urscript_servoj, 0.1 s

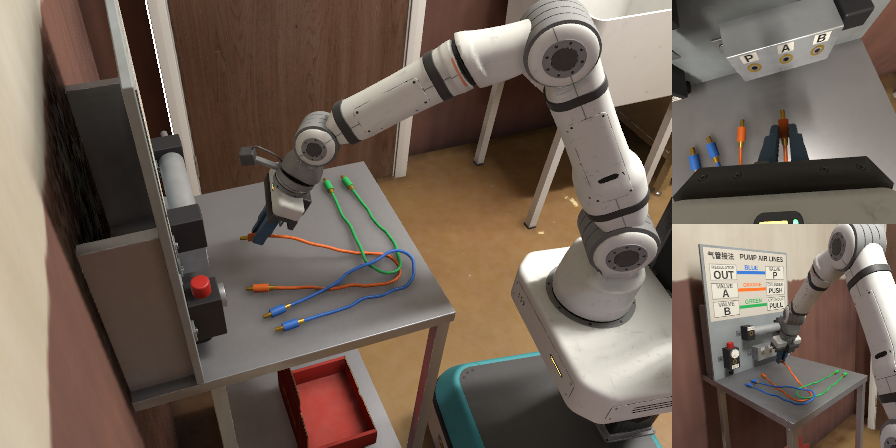R joints 14 23 101 11 28 -20, 669 -135 62, 48 -3 -88, -5 -100 0, 13. Torso joints 336. Camera 696 663 840, -15 -71 -69, -98 19 1
servoj([0.2505, 0.4078, 1.7694, 0.1986, 0.4830, -0.3531])
rq_move(224)
set_torso([0.336])

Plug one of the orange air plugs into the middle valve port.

servoj([0.2950, 0.4602, 1.6403, 0.3097, 0.6031, -0.5908])
rq_move(255)
